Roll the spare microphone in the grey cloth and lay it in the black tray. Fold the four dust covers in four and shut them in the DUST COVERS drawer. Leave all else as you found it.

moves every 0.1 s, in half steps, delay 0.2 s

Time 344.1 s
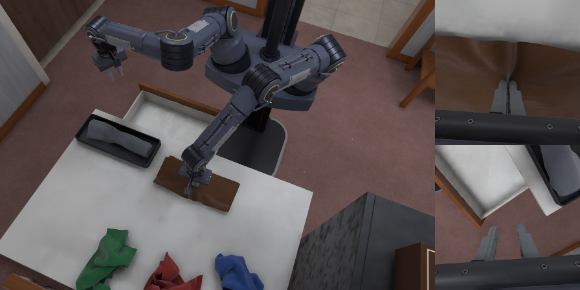C562 R414745452500600500422500438030e481670414 L494787357500600500406500535002e543682397

hold
hold
hold
hold
L503502501500500500510
L503502501500500500507
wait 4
L505502502500500500509
hold
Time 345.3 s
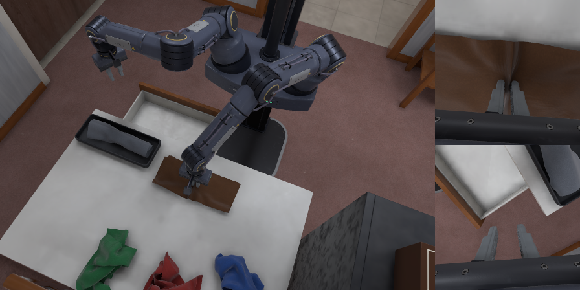C562 R414745452500600500422500438030e481670414 L494787357500600500406500535009e543682397

hold
hold
hold
hold
L503502501500500500506
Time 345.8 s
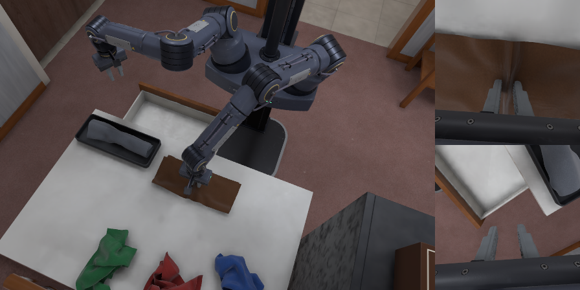C562 R414745452500600500422500438030e481670414 L494787357500600500406500535017e543682397

hold
hold
hold
L503502503500500500505
hold
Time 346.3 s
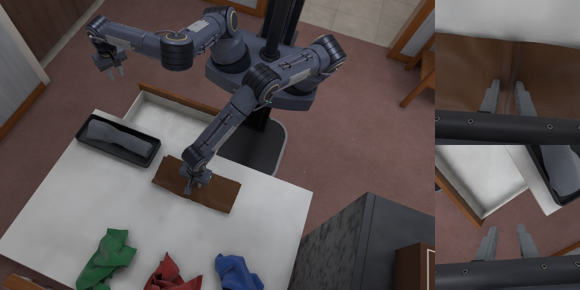C562 R414745452500600500422500438030e481670414 L494787357500600500406500535023e543682397

hold
hold
L504502500500500500506
hold
hold
